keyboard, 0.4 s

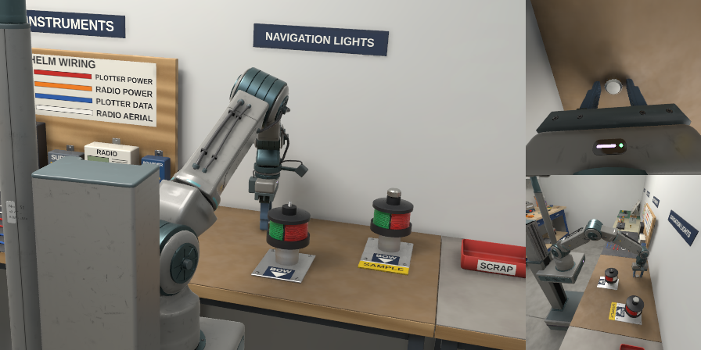R 31 586 1582, 0 100 0, -13 1 -99, 47. Camera 601, 1 28 96, 100 -4 0

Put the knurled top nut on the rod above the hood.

> r4 x27
